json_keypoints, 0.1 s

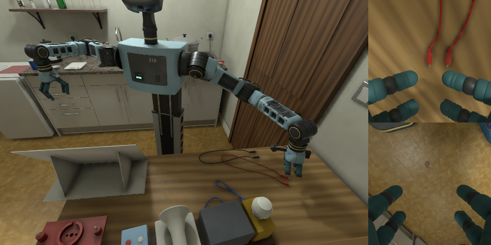R 236 -499 261, 0 -1 -100, 98 -22 0, 64, tips 19 -40 131, 19 40 131, -19 40 131, -19 -39 131. L 255 713 100, 2 18 -98, -99 12 0, 23, tips 19 20 109, 19 -19 109, -19 -19 109, -19 20 109. Base. Camera 815 388 697, -76 -22 -61, -29 96 2
{"right": {"points": [235.2, -498.5, 381.1, 194.7, -490.3, 260.9, 276.4, -508.7, 261.3], "thumb": [18.6, -39.9, 131.3], "index": [18.6, 40.0, 131.1], "middle": [-18.6, 40.2, 131.0], "ring": [-18.6, -39.4, 131.5]}, "left": {"points": [252.9, 692.2, 217.8, 234.2, 715.9, 99.7, 276.7, 710.6, 99.7], "thumb": [18.6, 19.7, 109.1], "index": [18.6, -19.3, 109.0], "middle": [-18.6, -19.4, 108.8], "ring": [-18.6, 19.5, 109.0]}, "base": [0.0, 0.0, 0.000]}

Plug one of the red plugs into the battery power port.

{"right": {"points": [235.1, -498.8, 381.0, 194.6, -490.5, 260.9, 276.3, -508.9, 261.2], "thumb": [18.6, -39.9, 131.2], "index": [18.6, 40.0, 131.5], "middle": [-18.6, 40.8, 130.6], "ring": [-18.6, -39.7, 131.5]}, "left": {"points": [253.6, 693.6, 206.3, 238.7, 710.9, 87.2, 272.3, 706.4, 87.2], "thumb": [18.6, 13.7, 106.1], "index": [18.6, -11.3, 105.0], "middle": [-18.6, -11.4, 104.8], "ring": [-18.6, 11.5, 105.0]}, "base": [0.0, -0.1, 0.000]}
